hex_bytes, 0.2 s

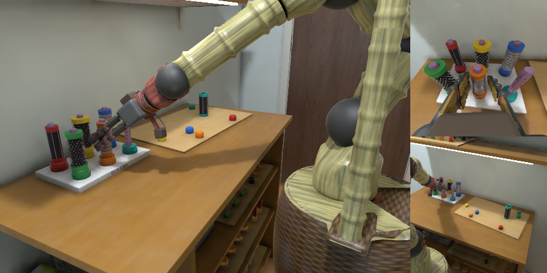R -280 294 775, -74 61 29, 37 1 93, 46. Camera 390, 0 36 93, 100 1 0

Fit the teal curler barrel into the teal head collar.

7C980B740800800800A61
